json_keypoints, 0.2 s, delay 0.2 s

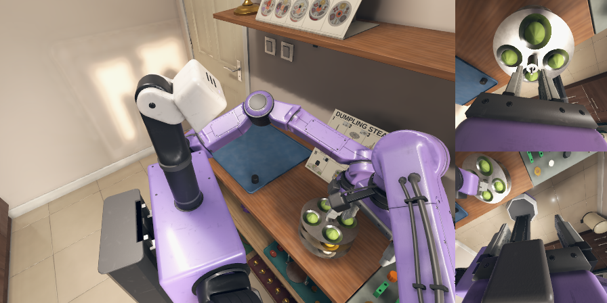R 370 -210 397, 0 0 -100, 0 -100 0, 94. L 460 -29 197, -20 13 -97, -54 -84 0, 34. Base. Camera 70 -373 863, 17 73 -66, 94 -31 -10
{"right": {"points": [369.6, -209.8, 517.3, 369.5, -152.6, 397.4, 369.7, -266.6, 397.2]}, "left": {"points": [484.5, -44.9, 313.2, 445.6, -51.8, 196.8, 474.9, -6.7, 196.7]}, "base": [0.0, 0.0, 0.000]}

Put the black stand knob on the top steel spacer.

{"right": {"points": [369.1, -209.6, 517.5, 369.1, -152.5, 397.6, 369.3, -266.5, 397.4]}, "left": {"points": [456.3, 31.4, 346.5, 418.6, 19.8, 228.8, 455.7, 71.0, 228.9]}}
